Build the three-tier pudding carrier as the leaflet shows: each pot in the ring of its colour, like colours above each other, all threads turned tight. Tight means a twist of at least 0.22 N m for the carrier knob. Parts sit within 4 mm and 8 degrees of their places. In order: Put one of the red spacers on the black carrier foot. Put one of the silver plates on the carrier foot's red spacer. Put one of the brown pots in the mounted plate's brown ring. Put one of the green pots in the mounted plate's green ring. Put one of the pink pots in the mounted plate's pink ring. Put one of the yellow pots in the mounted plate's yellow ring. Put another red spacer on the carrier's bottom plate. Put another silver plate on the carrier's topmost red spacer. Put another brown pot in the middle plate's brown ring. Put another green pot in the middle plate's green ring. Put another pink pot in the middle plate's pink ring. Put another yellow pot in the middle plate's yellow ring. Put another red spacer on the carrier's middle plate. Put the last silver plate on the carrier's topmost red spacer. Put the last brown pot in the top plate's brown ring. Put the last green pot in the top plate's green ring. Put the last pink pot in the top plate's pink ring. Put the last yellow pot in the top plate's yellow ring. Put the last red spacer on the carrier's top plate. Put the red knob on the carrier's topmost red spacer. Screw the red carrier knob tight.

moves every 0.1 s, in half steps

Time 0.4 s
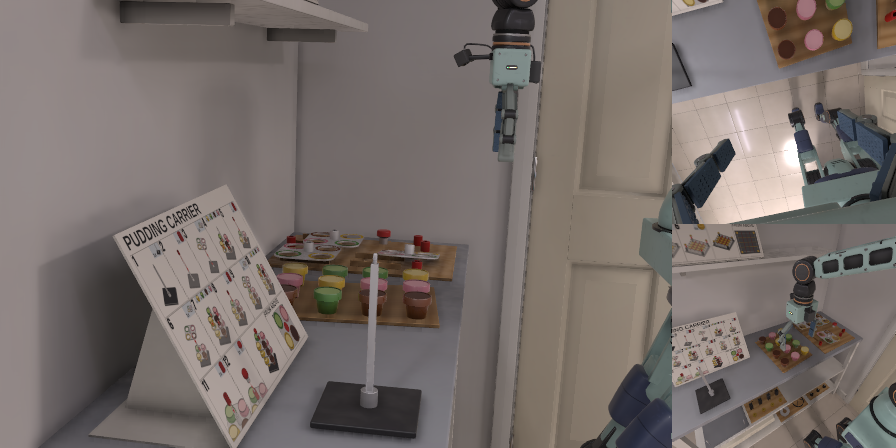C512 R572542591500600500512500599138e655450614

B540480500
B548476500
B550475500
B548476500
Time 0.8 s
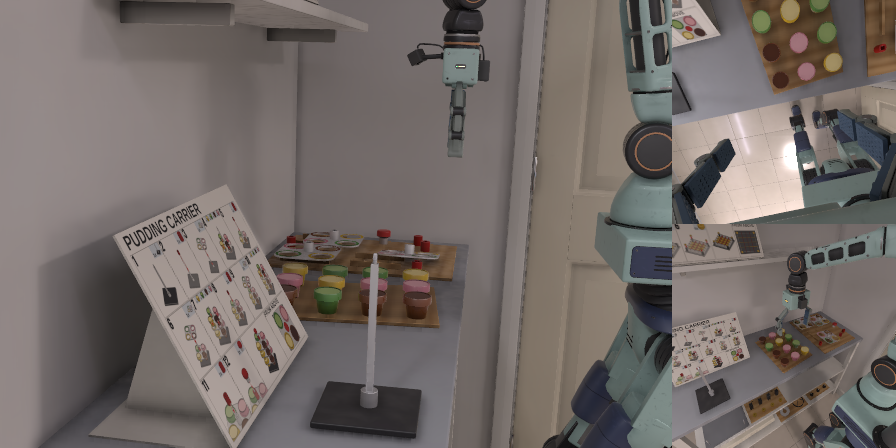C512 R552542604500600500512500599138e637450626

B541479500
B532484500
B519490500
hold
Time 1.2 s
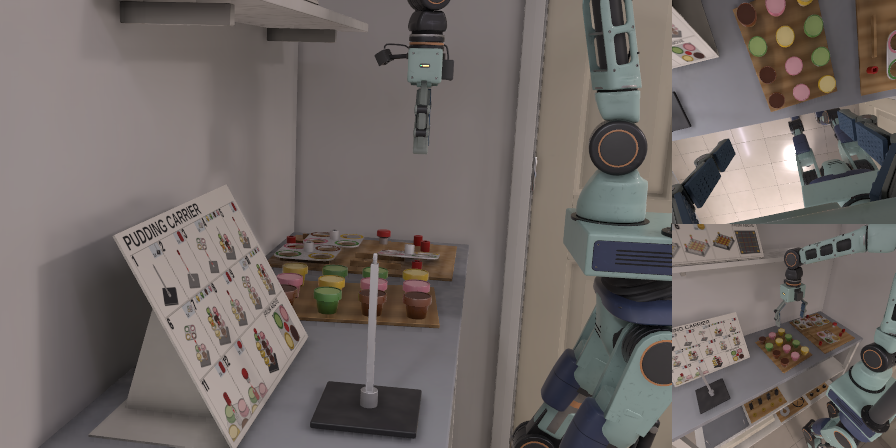C512 R541542612501600499512501599138e623450635

hold
hold
hold
hold
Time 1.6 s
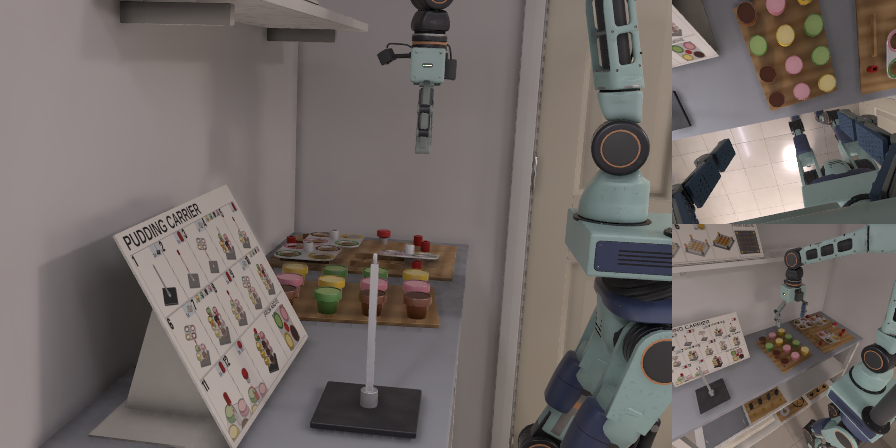C512 R542542612500600500512500599138e624450635

hold
R491508516500502502460
R479518539501504506460
R467528561502508508460
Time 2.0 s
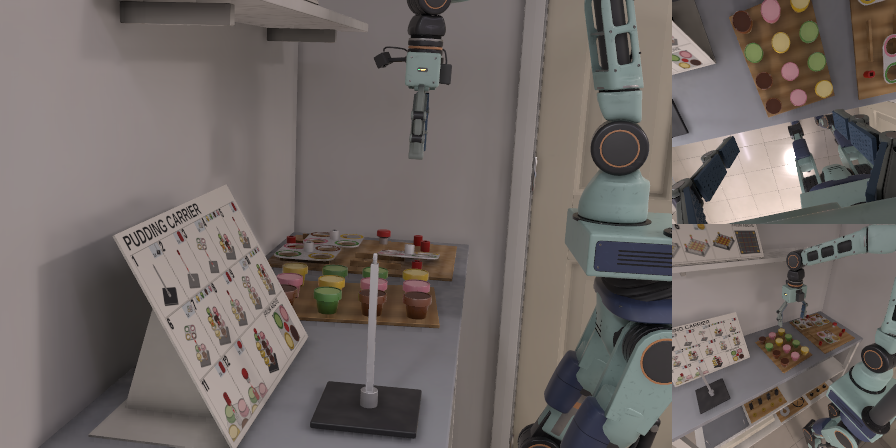C512 R539545617498600500515500599123e623450635

R456536580502510510460
R452540587502510512460
R452540589503510514460
R452540591503510514460
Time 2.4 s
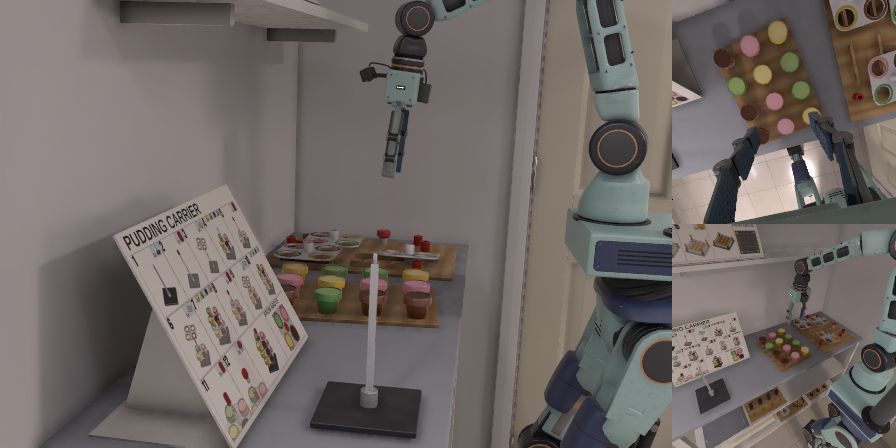C512 R528554636489599502522500598066e618452640

R451542593503512514465
R449542592505512513500
R450540589505512513500
R450540591505512513500
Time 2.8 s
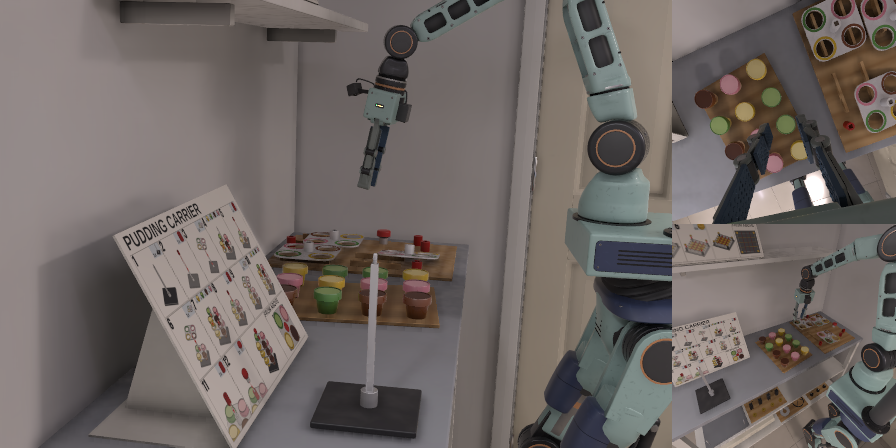C512 R518563657481598506531500595038e611454646

R450540591505510513500
R450540589505510513500
R450540591507512515500
R450540591507512515500
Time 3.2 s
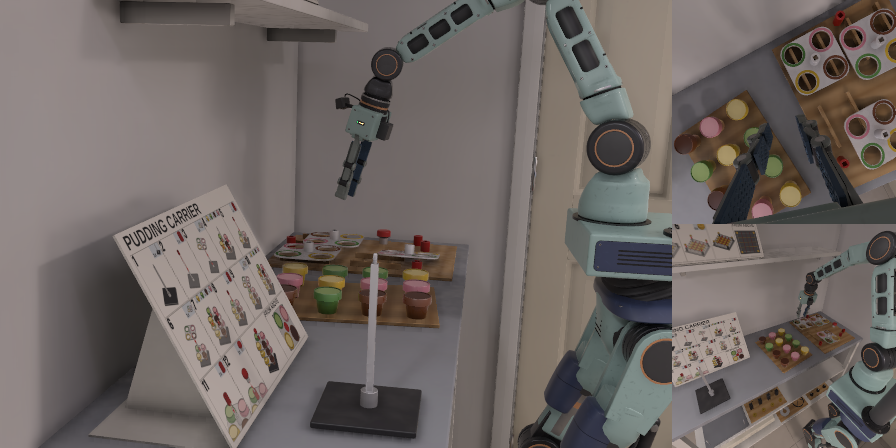C512 R507572677473596511539500592038e602459653

R450540589505510513500
R449540592505510513500
R450540591507512513500
R450540591509512513500
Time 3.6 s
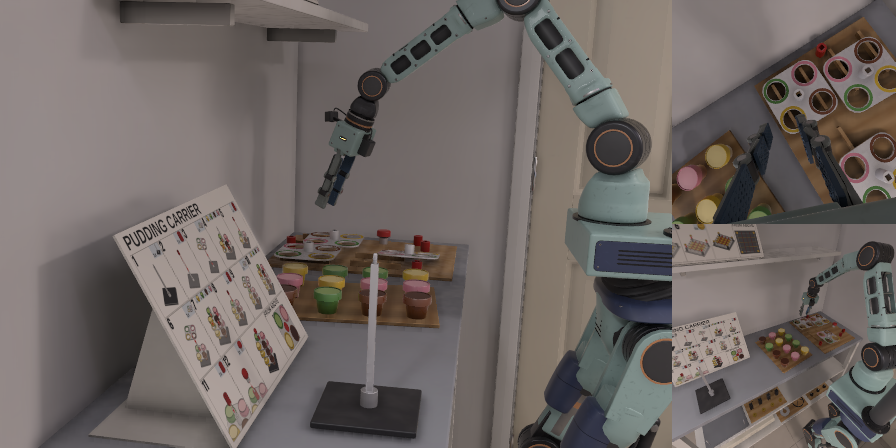C512 R497582697466592517546500589038e592467661

R448540590507512513500
R449540592507512513500
R450540591509512513500e461554538
R450540589509510513500e463558538
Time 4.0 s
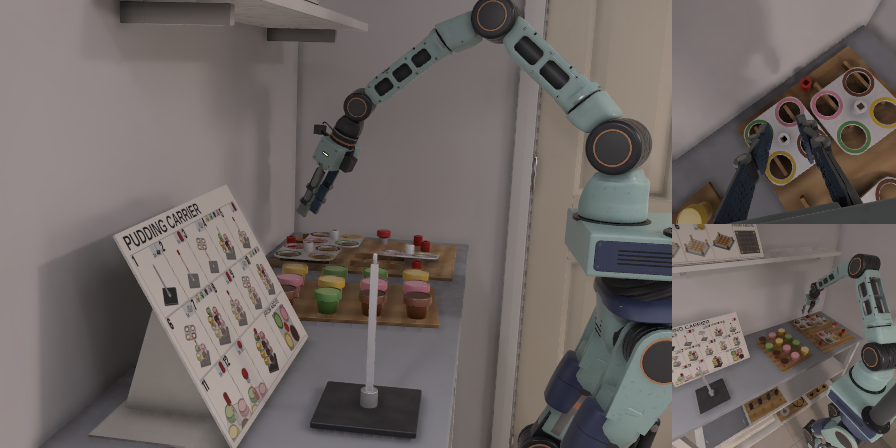C512 R486591717461588525553500585038e582479670

R450538589507510513500
R453536584507510513500
R459532573508510511500
R470524555505508507500
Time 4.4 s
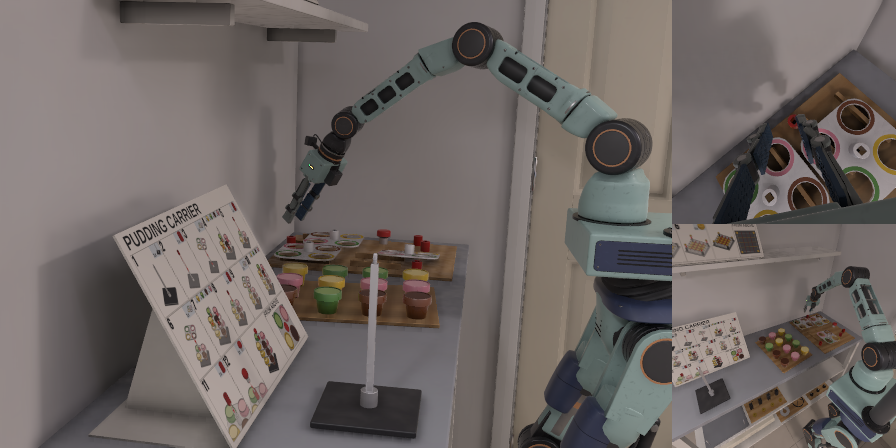C512 R477599734457584532559500581038e575492677

R478514535503504506500
R489504516503502506500
hold
hold
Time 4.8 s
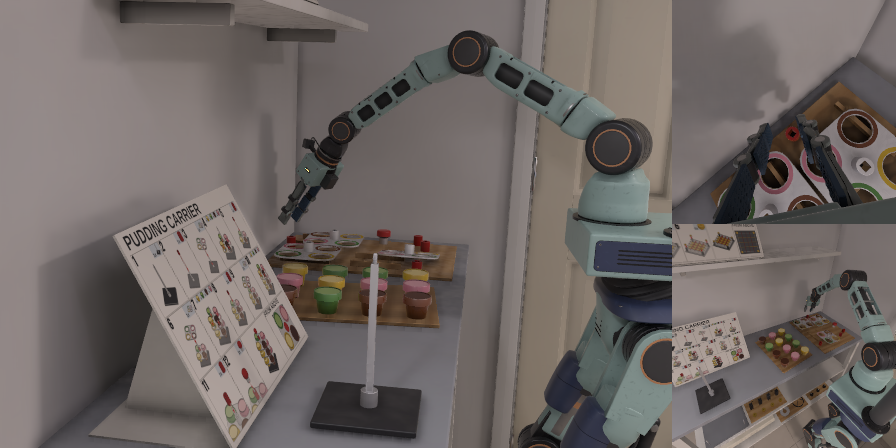C512 R475600737455583534560500580038e573497678

hold
R501512504
R503528506
R503540507
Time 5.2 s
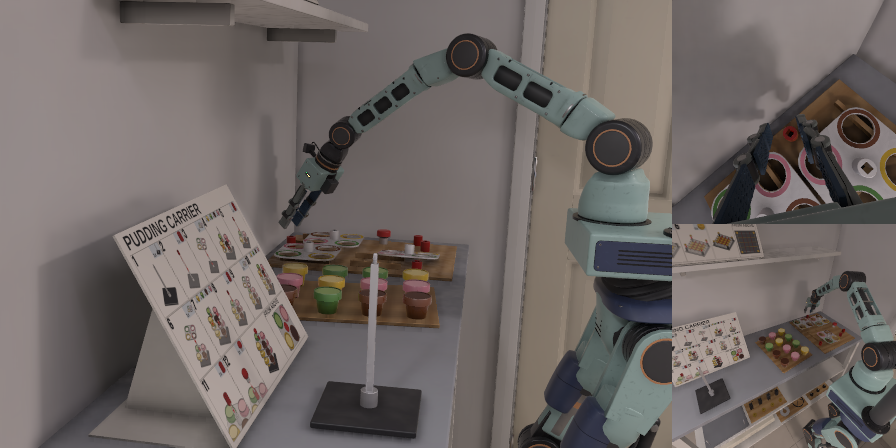C512 R475604738455583534560500580038e572498678

R503544506
R501536504
R500524500
R500512500
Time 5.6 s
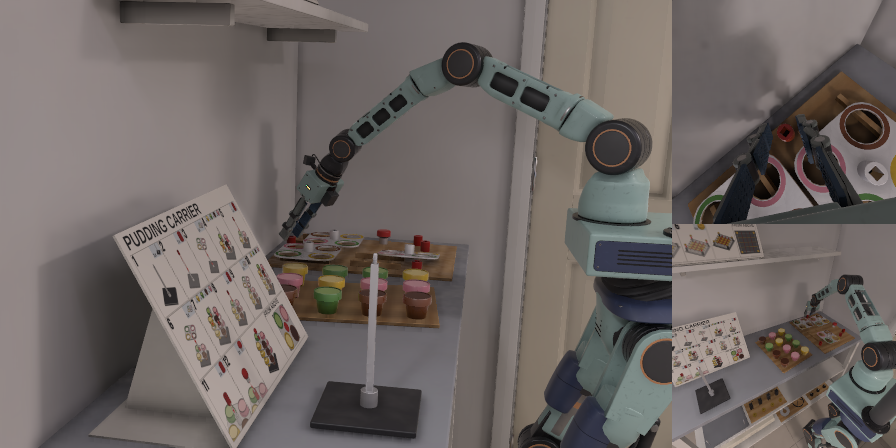C512 R476611739455583534560500580038e570503680

hold
R500500500
R500500498500500498475
hold
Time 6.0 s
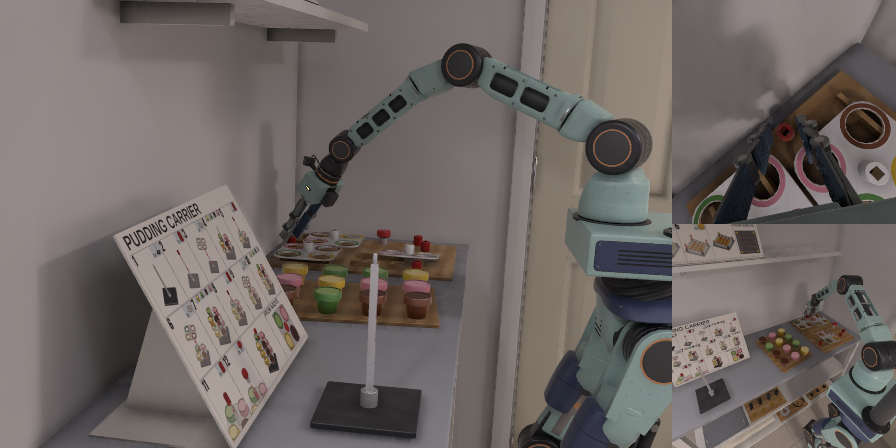C512 R476611739456583534560500580033e570503680

R500500500500500500500
hold
hold
hold
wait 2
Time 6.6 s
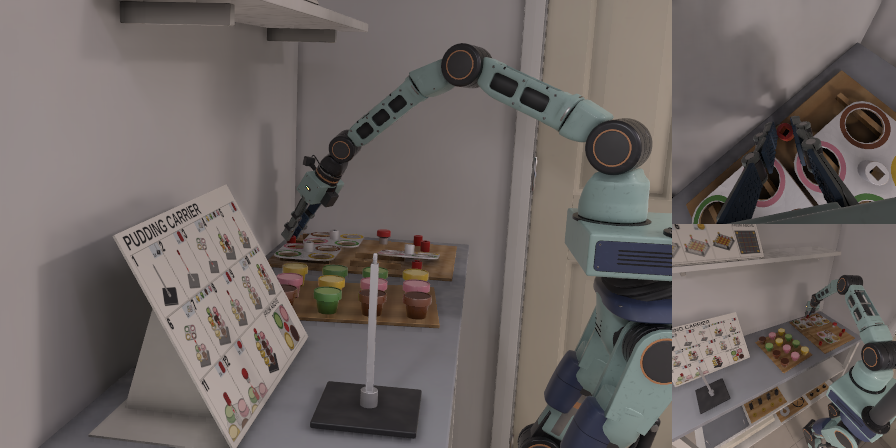C512 R476611739455583534560500580023e570503680

R500478498
R500454492
R505430473500496500500
R505418454500492500500
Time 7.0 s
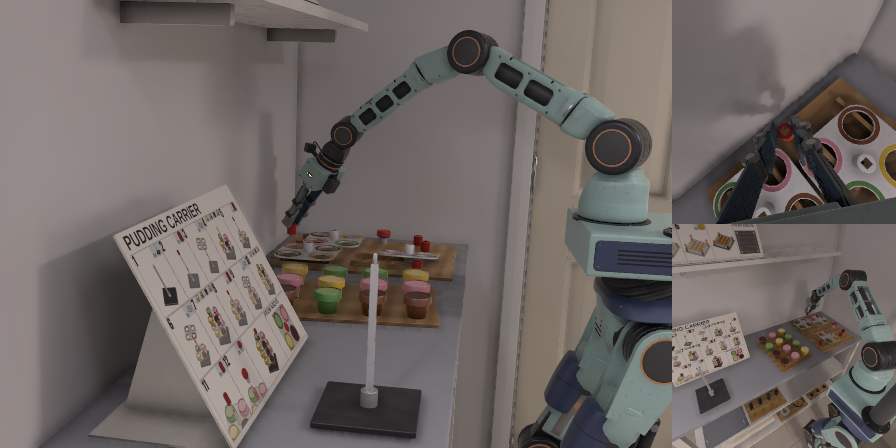C512 R476600735454582533559500581023e573496678

R509420433500488498500
R512434414500486498500
R512452404500484498500
R512464396500482498500
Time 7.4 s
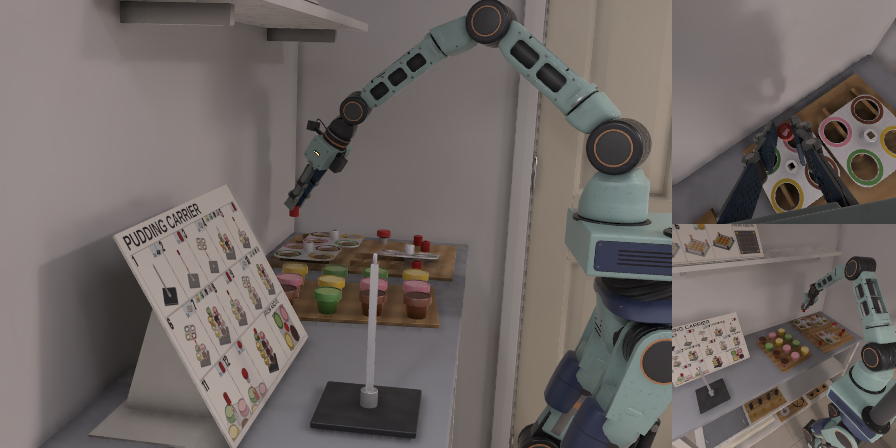C512 R479586716451583528549500587023e580481669

R514474391500480500500
R516480393500480500500
R515482391498480498500
R513482389498480498500
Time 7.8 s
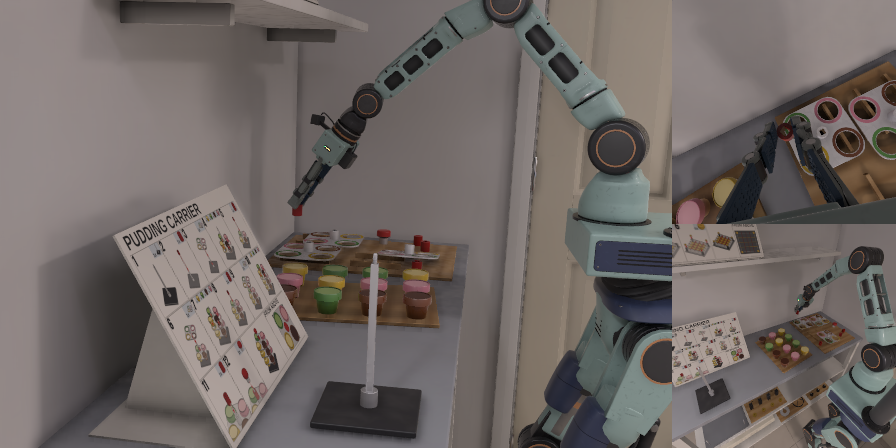C512 R482581693447583520536500593023e586471660

R514482391500482498500
R515482389500482498500
R515482391500480498500
R514482391500480500500
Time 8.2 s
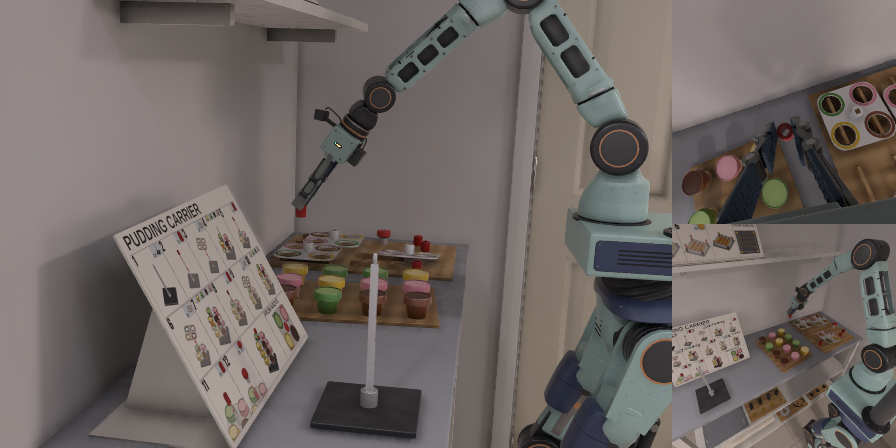C512 R485577669445583513522499598023e591465650

R514482393498482500500
R515480389498482498500
R515480391500480498500
R515482389500480500500
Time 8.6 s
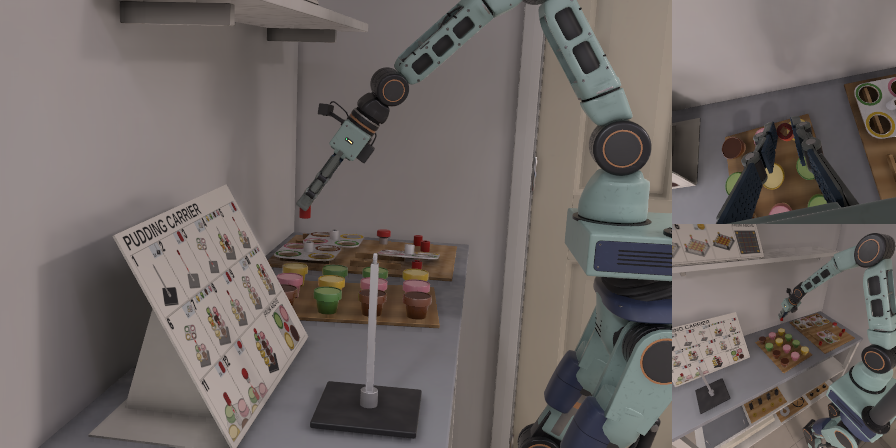C512 R488573645444583505508499600023e596460643

R514482391500482500500e518488478
R515482391500482500500e517490480
R516482393500480500500e514492479
R515482391498480500500e512494477
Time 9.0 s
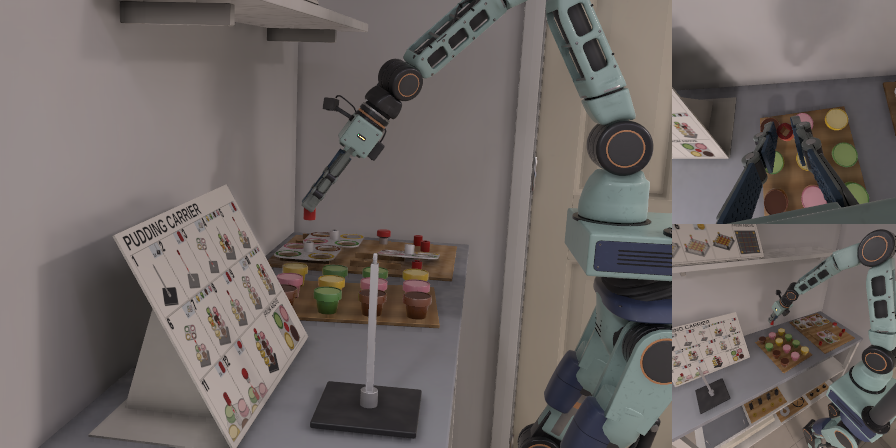C512 R492569621444583497494499600023e600458637

R514482391498482498500
R514482391500482498500
R516480393500480500500
R515480391500480500500
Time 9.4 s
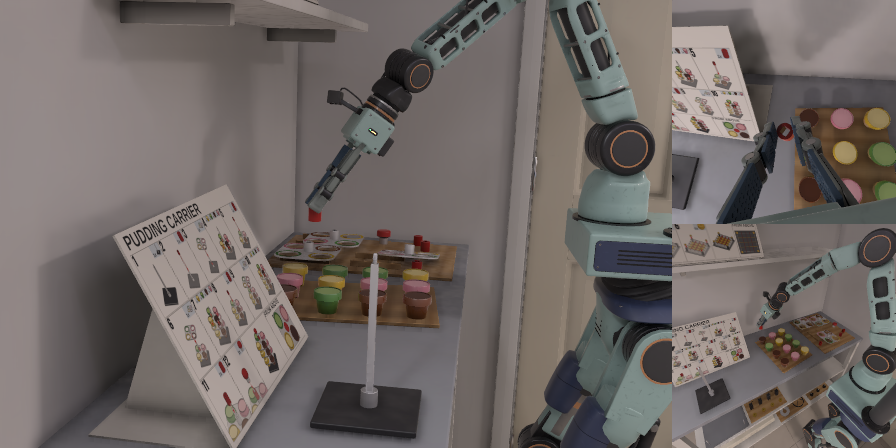C512 R495564597445583489479499598023e602457631

R516480393500480500500
R516482393498482500500
R516482393498482500500
R516482393500480500500
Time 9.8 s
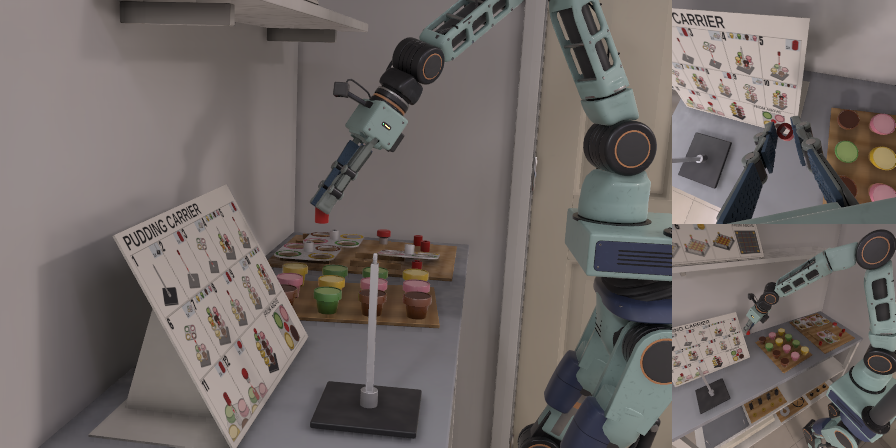C512 R498560573448583481466500594023e601458626

R514482393500480500500
R515480391498480500500
R515480391498482500500
R515480391498482500500
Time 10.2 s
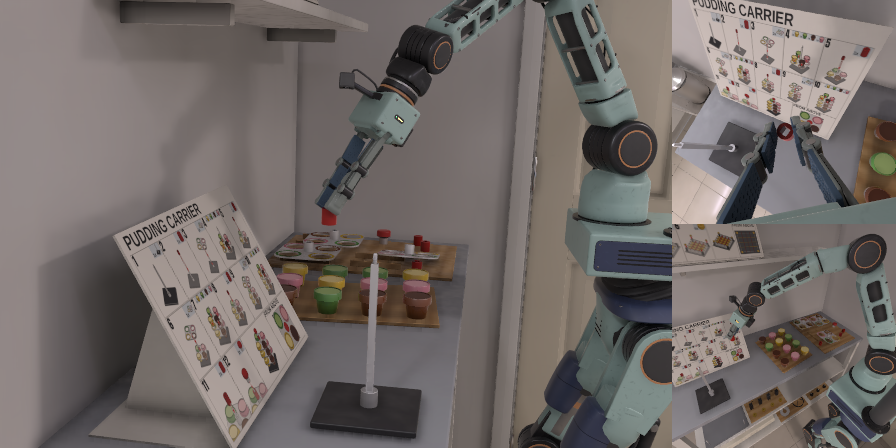C512 R501556549451583474453500588023e597461620

R515480391498480500500
R515480391500480500500
R516480393500482500500
R514482395498482502500
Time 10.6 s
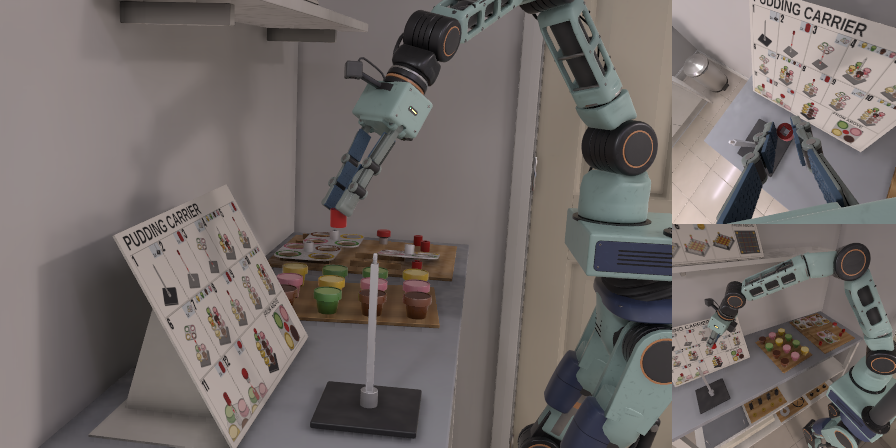C512 R505552525456583467440500580023e592466612

R515482401498482502500
R513484412498484500500
R508488435498488500500
R505492460498492500500
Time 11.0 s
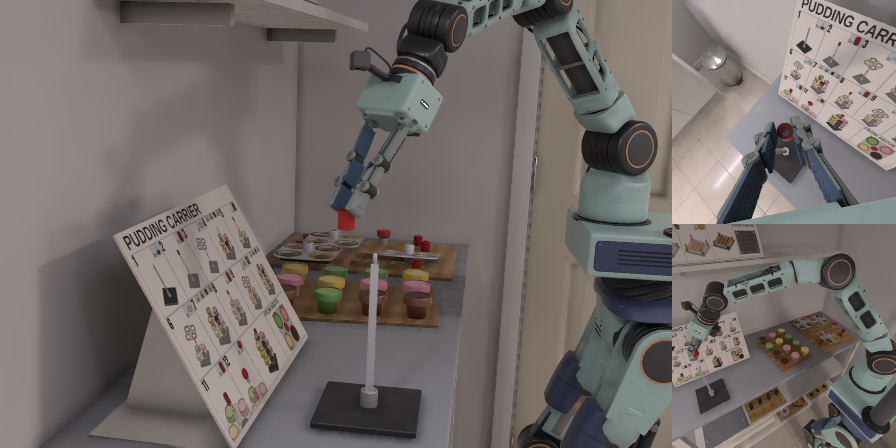C512 R507549508459583462432500573023e588472604

R504496481
hold
hold
hold
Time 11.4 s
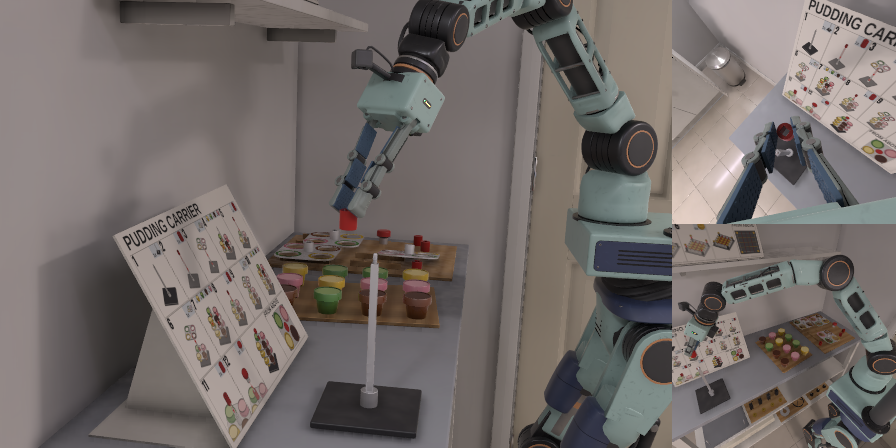C512 R507549506459583462432500573023e587473603

R516504499
R534510495
R543518492e516488499
R543528492502500500500e514492497
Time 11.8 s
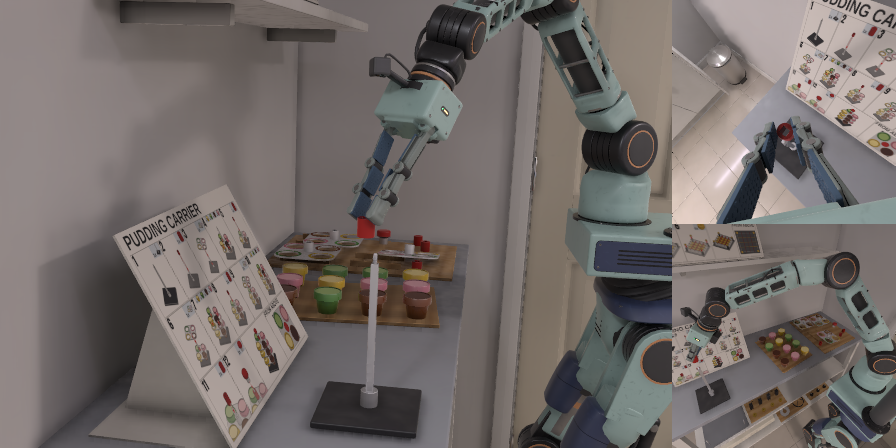C512 R515552505459583462432500573023e590471603

R526534495
R508534498
R500530500
R500526500
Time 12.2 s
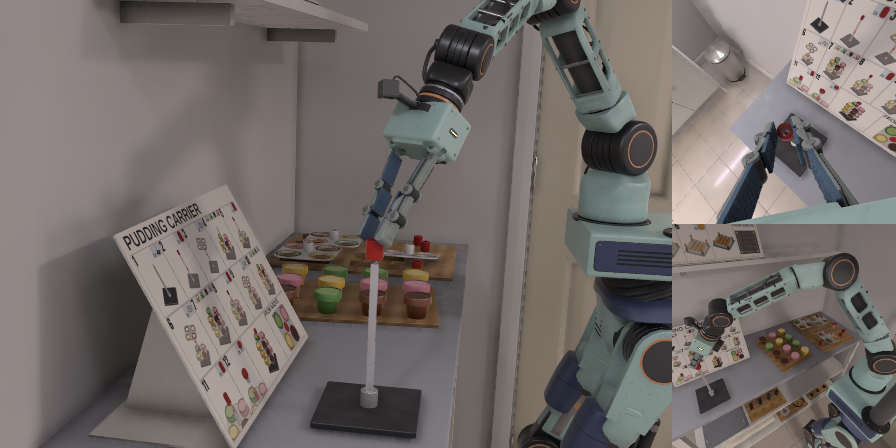C512 R517559505459583462432500573023e591471602

R500520500
R500516500
hold
hold
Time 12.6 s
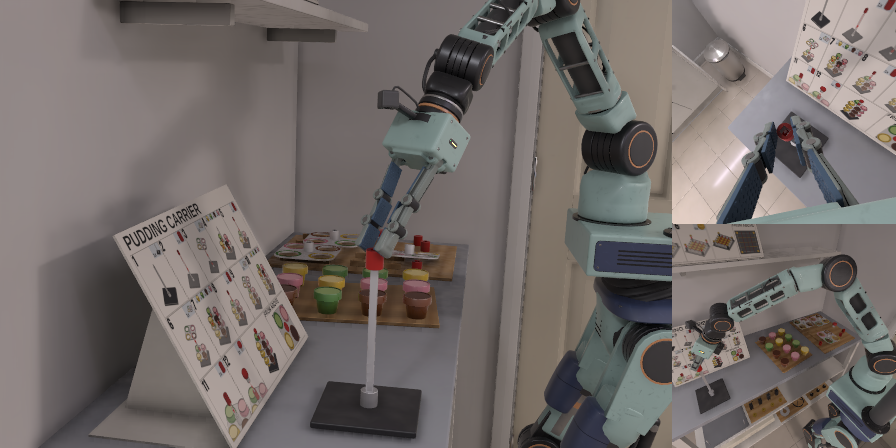C512 R517561505459583462432500573023e590472601

hold
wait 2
R500518500
R500542500
R498568500
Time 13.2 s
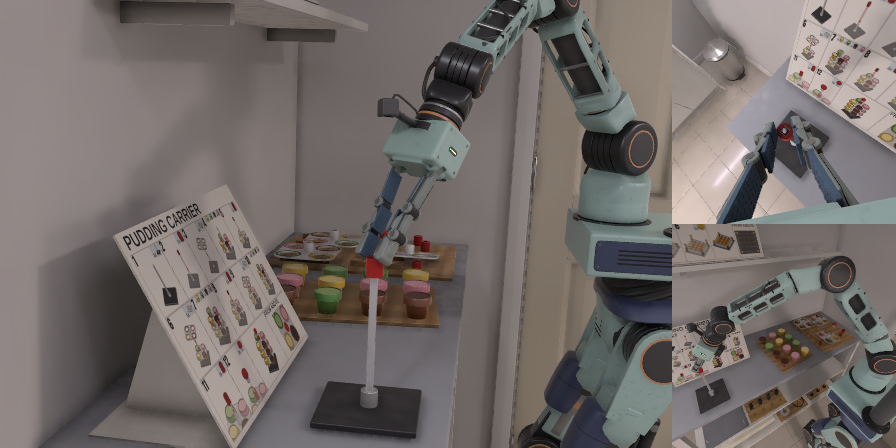C512 R517566505459583462432500573023e589473599

R498582500
R498592498
R498596500
R500594498
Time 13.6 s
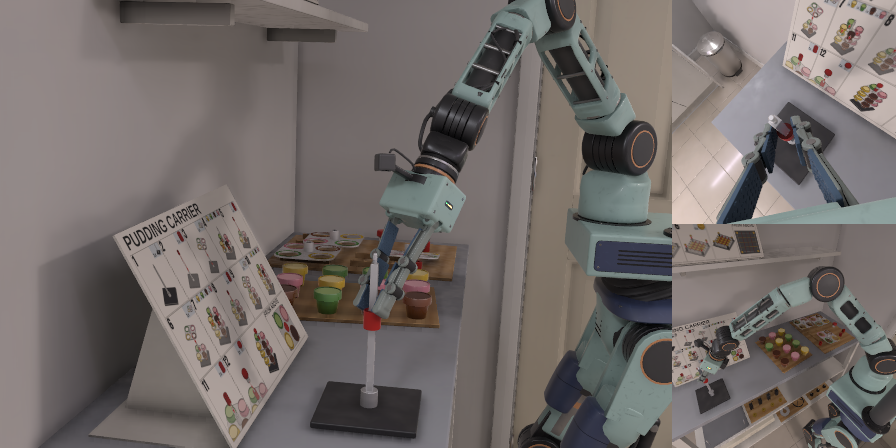C512 R517585505460583462431500573023e587479593

R500588500
R500576500
R498558500
R500538500
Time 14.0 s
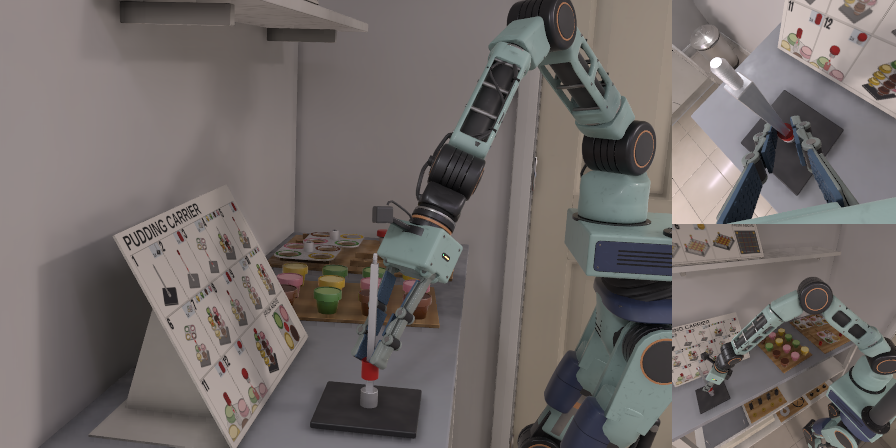C512 R517601505460583462431500573023e585486586

R500524498500500500515
R500510500
R500502500
hold
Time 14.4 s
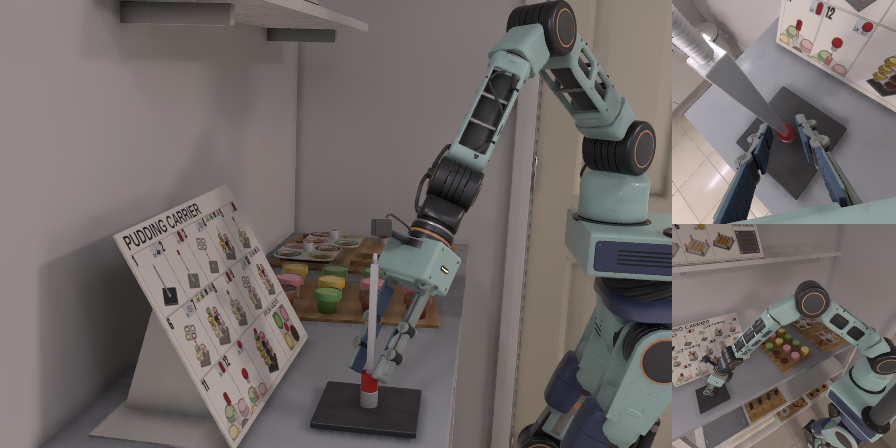C512 R517605505460583462431500573038e585488584

R500498502
R511488512502502500500
R522474528506504497500
R529460553507506493500
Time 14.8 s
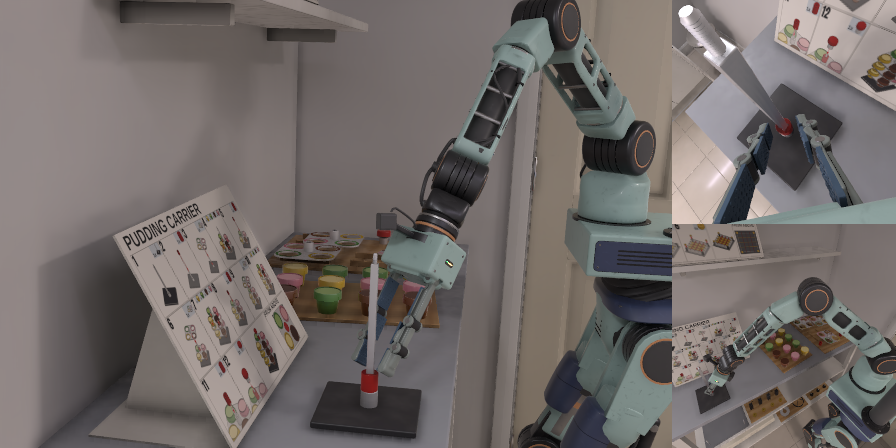C512 R519602508460584464433499574038e587484586

R528456580508506490500
R521462598508508490500
R508472602508508490504
R494486607508506490500
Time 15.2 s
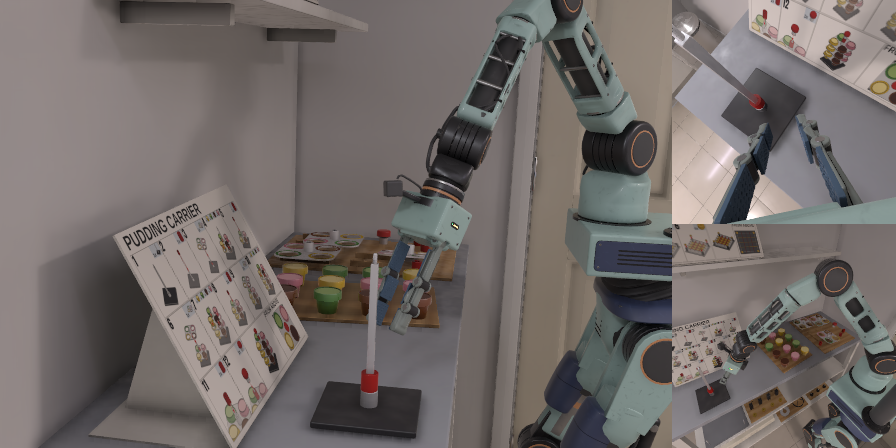C512 R524593528463588471437499578038e590473599

R485494609506506491500e482478577
R481496612507506493500
R481498610505506493500
R483500609503506493500
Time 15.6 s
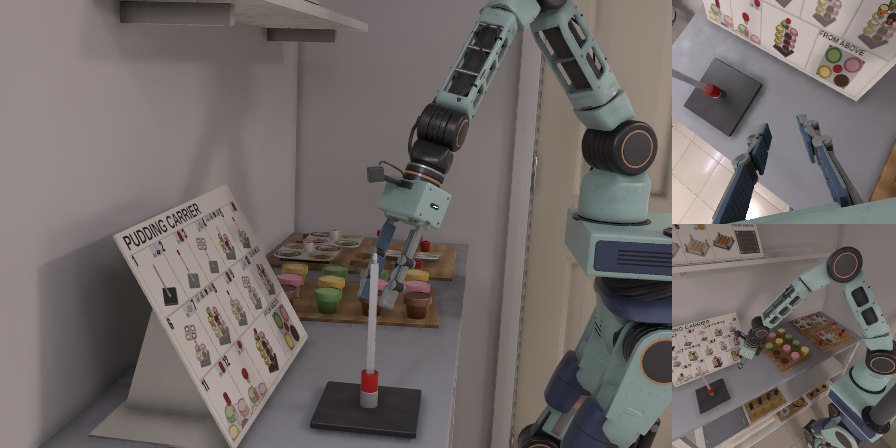C512 R520592551467591476441500580042e588468615

R481500612503506495500
R482498607504504497500
R485500609504504497500
R485502609504506497500
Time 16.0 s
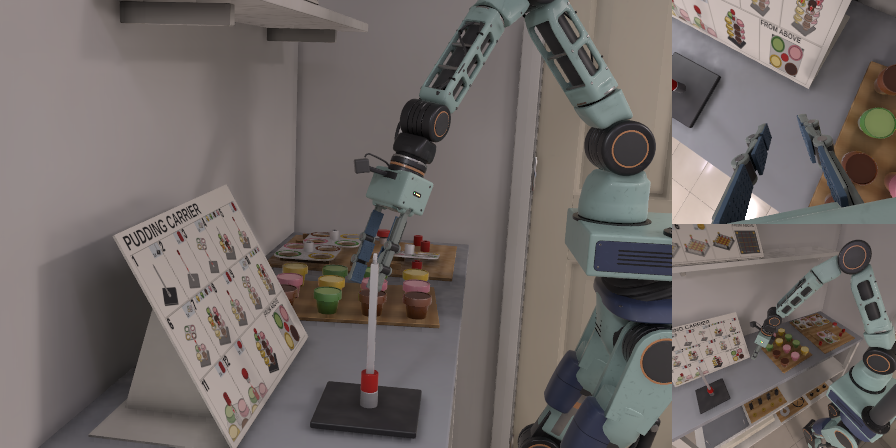C512 R517592576468592479444500583042e588465630

R485502609502506498500
R485502611500504498500
R487502611500504500500
R488502608500504500500
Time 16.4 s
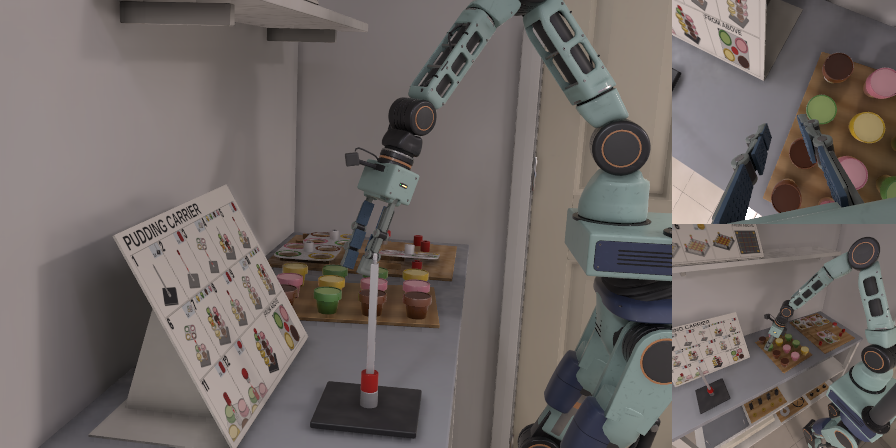C512 R514592600468593480447500585042e590465644

R490502608500504500500e512506573
R491504612500504502500e515508575
R491504610500504502500
R490504608498504502500
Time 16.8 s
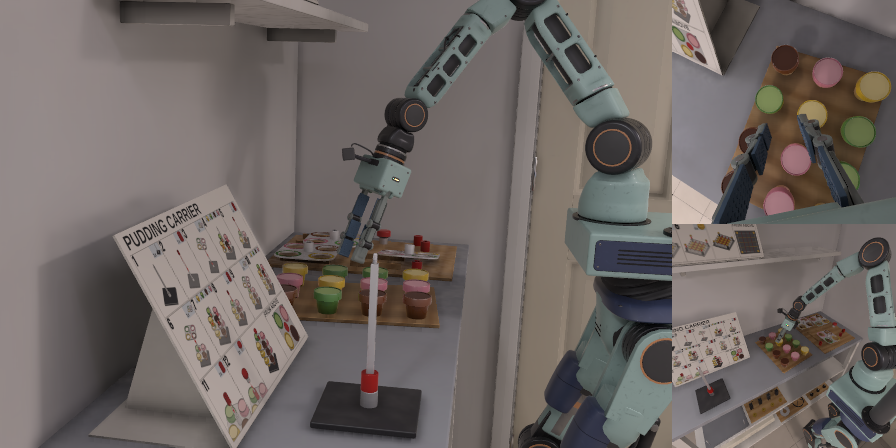C512 R512593624467592481449500586042e593466661

R491504610497504505500
R492504614497504505500
R493504611499504504500
R493506609499504504500
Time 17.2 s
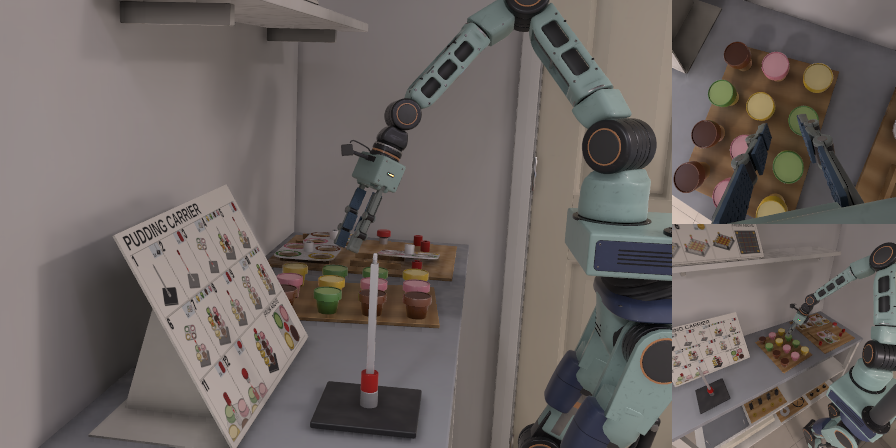C512 R510594648463591480452500588042e599471677

R493504609499504504500
R493504611499504504500
R493504609499504504500
R493504609497504505500
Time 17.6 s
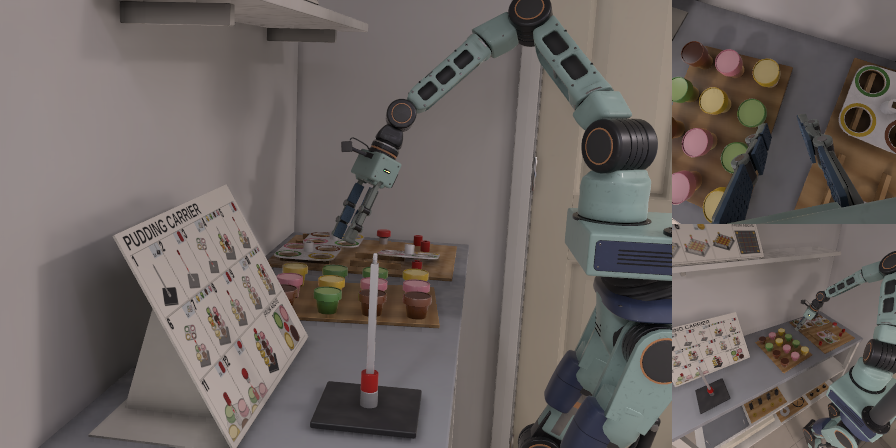C512 R508595672460589479454500589042e606478692

R493504611497504505500e535550565
R493504609499504504500e531550557
R495506609499504504500e528548550
R495504609499504506500
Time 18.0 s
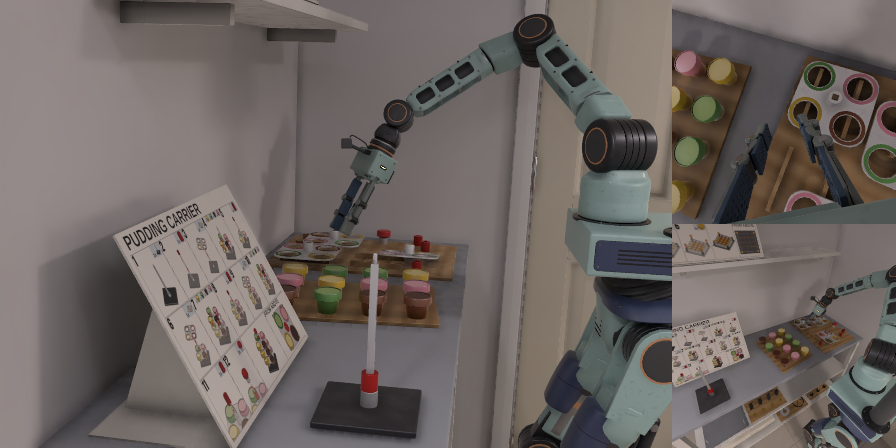C512 R507596696457587479456500590042e613489705

R493504609499504506500
R493504609499504504500
R492504607499504504500
R493504611499504504500
